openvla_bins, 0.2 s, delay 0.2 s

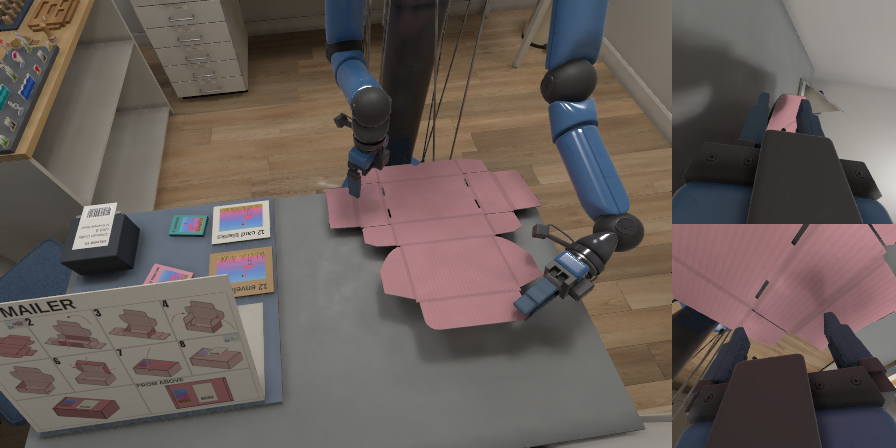R 75 -114 877, 3 50 86, -58 71 -39, 94. L 354 160 667, -76 65 4, -41 -43 -80, 36. Base. Camera 761, -2 -50 -86

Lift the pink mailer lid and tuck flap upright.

111 146 120 129 98 75 255 128 128 128 128 128 128 98 128 128 128
